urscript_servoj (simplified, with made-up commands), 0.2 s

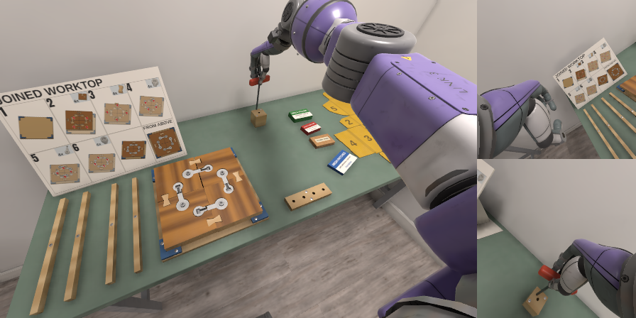R joints 112 28 -89 19 109 -59 -28, 714 -335 197, -2 7 -100, 97 25 0, 12, tips 15 33 124, 21 59 126, 3 60 125, -12 60 121. L joints 132 86 -67 110 91 -96 23, 397 401 408, 0 0 -100, -100 0 0, 12, tips 18 -28 106, 18 -66 108, 6 -43 74, -10 -40 65. Torso joints 469. Base. Head -22 49. Camera 141 -29 504, 61 -24 -76, -37 -93 0
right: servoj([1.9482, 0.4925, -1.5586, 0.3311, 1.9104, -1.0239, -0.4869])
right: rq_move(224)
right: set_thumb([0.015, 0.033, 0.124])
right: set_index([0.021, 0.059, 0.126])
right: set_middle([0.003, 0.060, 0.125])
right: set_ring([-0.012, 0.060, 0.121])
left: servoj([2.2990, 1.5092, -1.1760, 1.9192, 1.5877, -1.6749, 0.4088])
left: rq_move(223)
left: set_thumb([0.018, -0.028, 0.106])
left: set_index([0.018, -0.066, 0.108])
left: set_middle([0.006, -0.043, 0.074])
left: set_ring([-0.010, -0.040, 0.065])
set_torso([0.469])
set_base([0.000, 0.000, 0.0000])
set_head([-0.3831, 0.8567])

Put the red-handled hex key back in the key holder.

right: servoj([1.9616, 0.5975, -1.6267, 0.5698, 1.8254, -0.9316, -0.2533])
right: rq_move(255)
right: set_thumb([0.014, 0.072, 0.104])
right: set_index([0.019, 0.034, 0.114])
right: set_middle([0.004, 0.049, 0.120])
right: set_ring([-0.011, 0.052, 0.118])
left: servoj([2.2993, 1.5097, -1.1757, 1.9203, 1.5879, -1.6754, 0.4096])
left: rq_move(222)
left: set_thumb([0.018, -0.027, 0.107])
left: set_index([0.018, -0.065, 0.108])
set_head([-0.3805, 0.8567])
